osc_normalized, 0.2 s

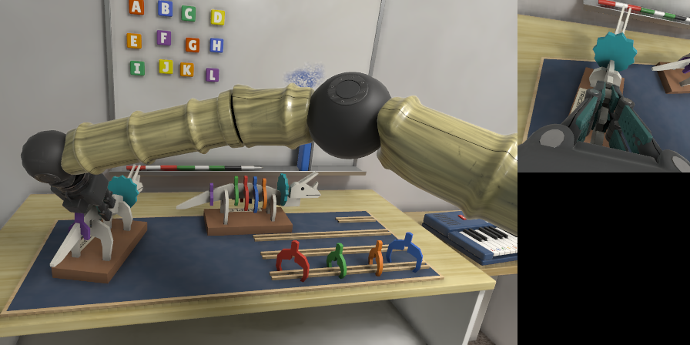R 992 195 116, 57 -41 -71, -58 -81 0, 8. Base. Camera 187 316 485, 79 -51 -33, -52 -85 8

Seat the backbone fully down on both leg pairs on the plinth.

[-0.001, 0.000, 0.055, 0.000, 0.000, 0.000, 1.00, 0.000, 0.000, 0.000]
